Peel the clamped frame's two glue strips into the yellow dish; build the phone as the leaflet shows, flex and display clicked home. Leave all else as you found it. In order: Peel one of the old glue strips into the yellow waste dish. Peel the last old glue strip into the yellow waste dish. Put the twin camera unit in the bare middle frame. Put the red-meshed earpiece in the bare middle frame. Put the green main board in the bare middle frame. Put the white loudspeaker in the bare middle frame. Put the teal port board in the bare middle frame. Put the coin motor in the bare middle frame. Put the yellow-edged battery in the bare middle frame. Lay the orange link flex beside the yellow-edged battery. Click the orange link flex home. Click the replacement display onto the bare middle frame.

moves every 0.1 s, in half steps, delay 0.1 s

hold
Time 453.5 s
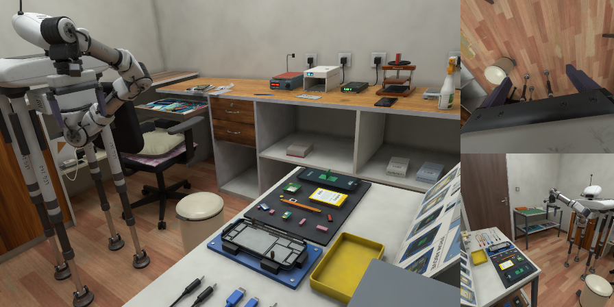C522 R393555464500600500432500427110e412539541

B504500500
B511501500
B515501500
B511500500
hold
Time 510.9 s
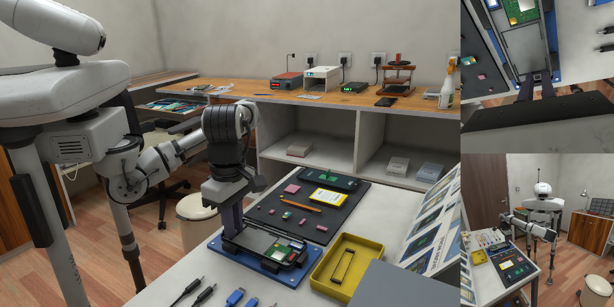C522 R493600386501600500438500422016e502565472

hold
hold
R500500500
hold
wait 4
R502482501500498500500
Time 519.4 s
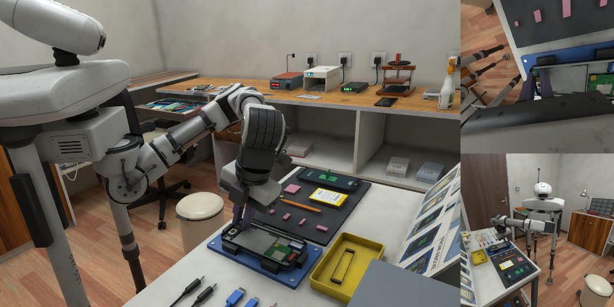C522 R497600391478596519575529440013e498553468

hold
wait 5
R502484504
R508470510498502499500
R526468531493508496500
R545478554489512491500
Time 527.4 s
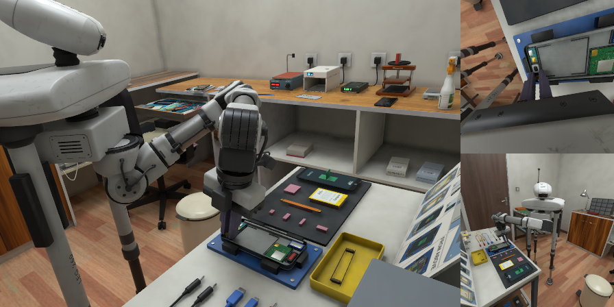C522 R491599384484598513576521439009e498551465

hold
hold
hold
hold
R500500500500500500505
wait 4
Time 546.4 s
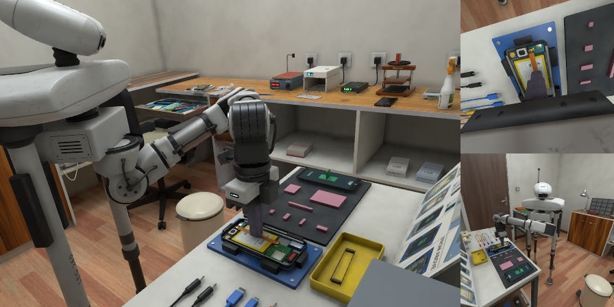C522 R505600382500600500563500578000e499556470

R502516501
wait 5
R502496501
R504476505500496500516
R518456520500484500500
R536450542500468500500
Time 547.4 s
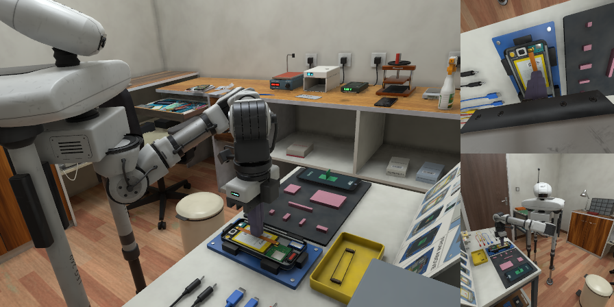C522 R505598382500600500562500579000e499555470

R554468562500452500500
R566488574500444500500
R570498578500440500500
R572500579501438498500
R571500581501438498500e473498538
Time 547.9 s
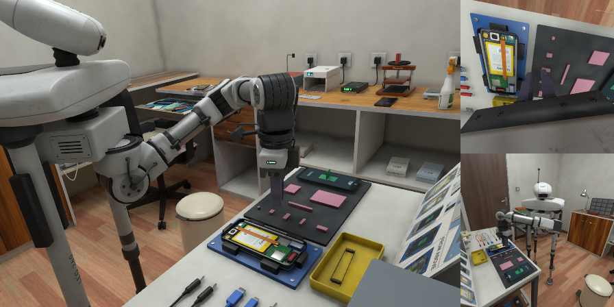C522 R521591401500600500517500598016e489551484

R571500581500438500500e476500532
R572500579500438500500e479498527
R572500579501438498500
R572500579501438498500
R570500578500438500500
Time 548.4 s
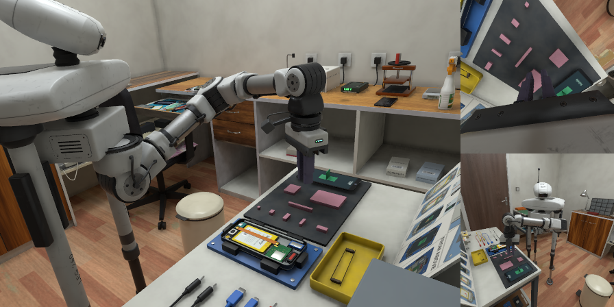C522 R538591420500600500466500594016e484550490

R566500576500442500500
R559502570501448498500
R543508549501462498500
R527514530501476498500
R513514513
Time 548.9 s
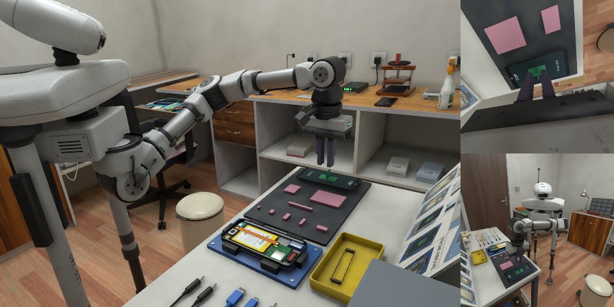C522 R554591439500600500425500566016e483550491

R504510505
R501506498500500500500
hold
hold
hold
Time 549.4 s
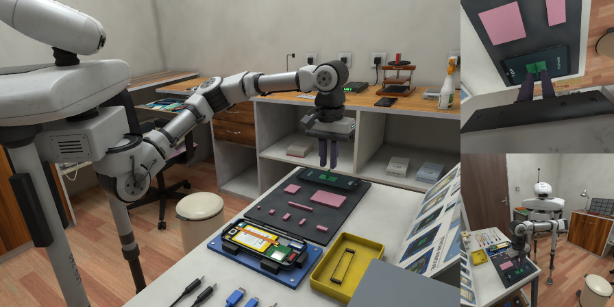C522 R556594440500600500422500562016e483551491

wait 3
R498512499
R498524499
R500530500
R501526498
R501518498
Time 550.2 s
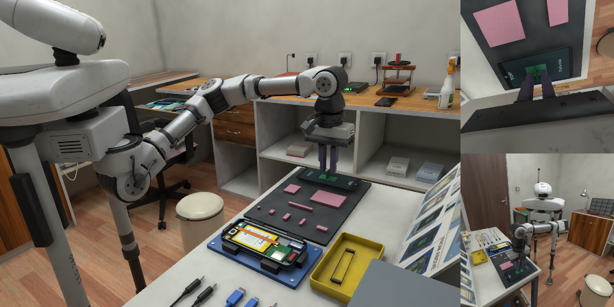C522 R556598440500600500422500563016e484552492

R500510500
R500506500
R500502500
hold
R500500500500500500484
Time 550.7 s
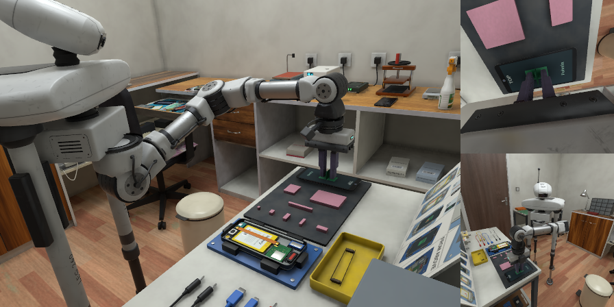C522 R556601440500600500422500563016e484554493

R500500500
hold
hold
hold
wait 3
R497482498
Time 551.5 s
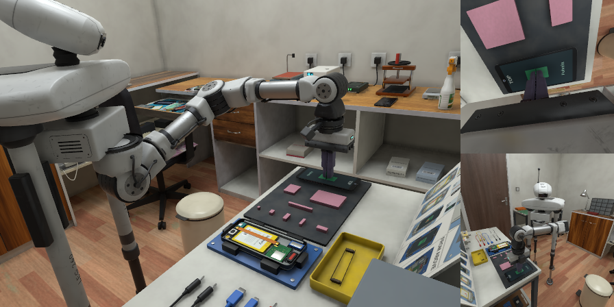C522 R556601440500600500422500563000e484554493

R492466490
R476462470e498488492
R456472444e508506495
R443486427e510508494
R437494421
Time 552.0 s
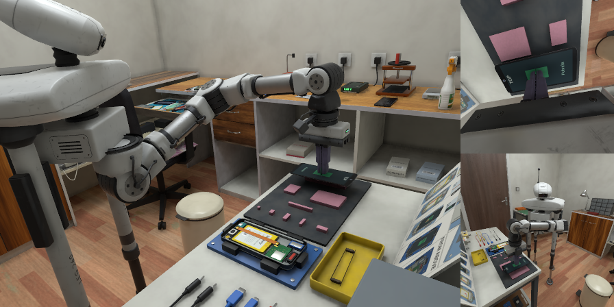C522 R547593429501600500422500563000e485552491

R434498419
R435500417e517502480
R436500416499500502500e529516475
R435500417e524506470
R434498419e519490465
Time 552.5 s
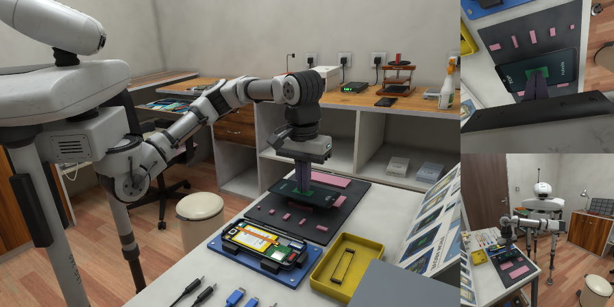C522 R532593409501600500422500562000e488552487

R434498419e527500458
R435498417e535512453
R437500419e530504448
R439500422
R446502431
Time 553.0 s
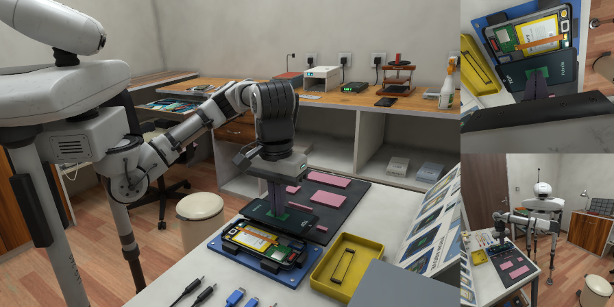C522 R515593387501600500422500562000e495552475

R461508449
R476512470
R489512487
R498510496
R500506500
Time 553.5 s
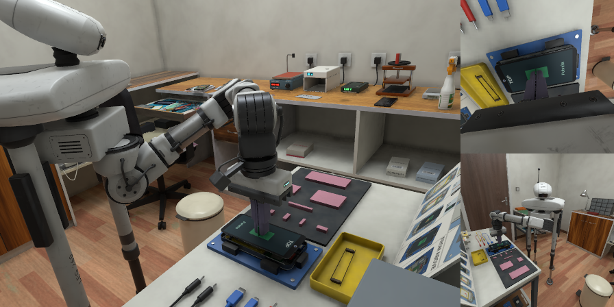C522 R507595378501600500422500562000e497549466

R500502500
hold
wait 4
R500506500
R500510500
R501512498
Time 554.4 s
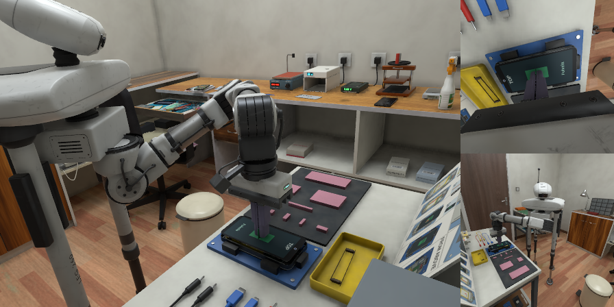C522 R507597378500600500422500563000e498550466

R503512499
R500512500
R500514500
R500520500
R500524500
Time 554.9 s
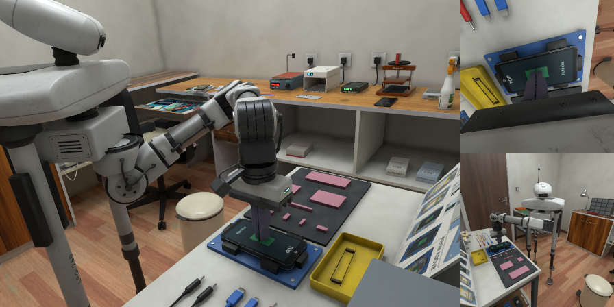C522 R507598377501600500422501562000e498550466

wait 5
R500518500
R500512500
R500506500
R500502500
R500500500
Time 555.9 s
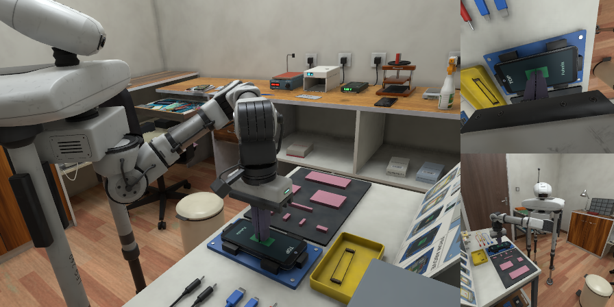C522 R507598377501600500422500562000e498550466

R500496500
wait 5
R500500500
hold
hold
hold
R500500500500500500530
hold
hold
hold
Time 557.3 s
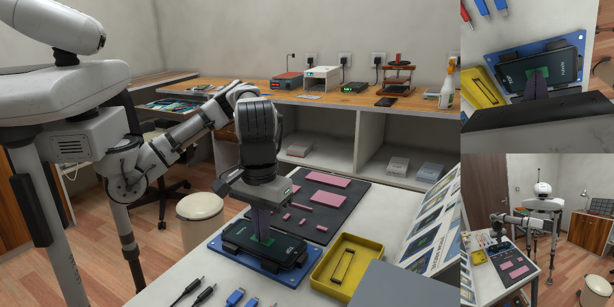C522 R507598377501600501422500562007e498550466

hold
hold
R500492500
R499472502e506512497
R495446504500500500540e508512495
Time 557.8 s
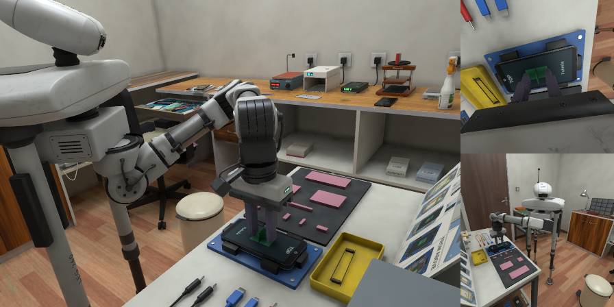C522 R507597377501600500422500562030e498550466

R487424511e496490500
R473412521
R458418536
R453434540
R459452534
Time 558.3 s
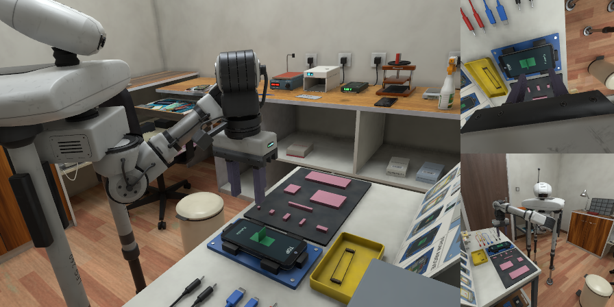C522 R501577383501600500422501562051e495546467

R471470522
R487488511
hold
hold
hold
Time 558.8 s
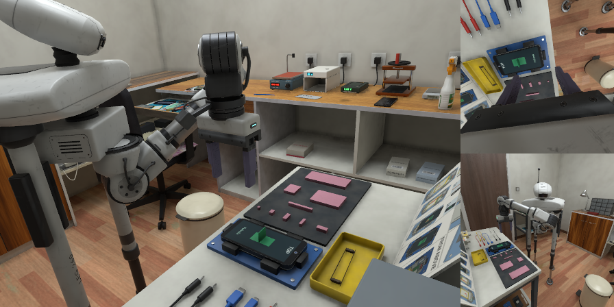C522 R496571387501600500422500562070e491543471

hold
R500500500
hold
hold
hold
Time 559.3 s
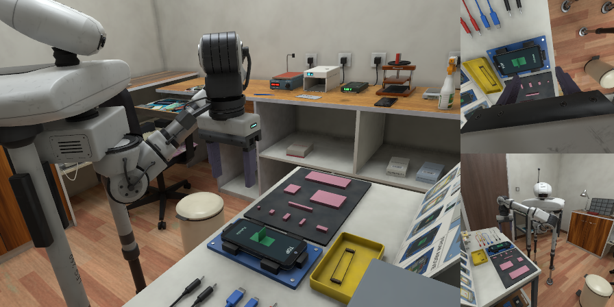C522 R496571387501600500422500562070e491543471

hold
hold
hold
hold
hold
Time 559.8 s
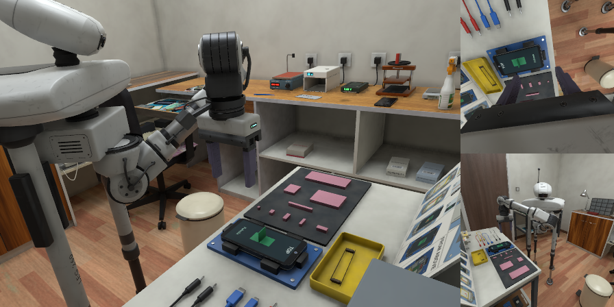C522 R496571387501600500422500562070e491543471

done
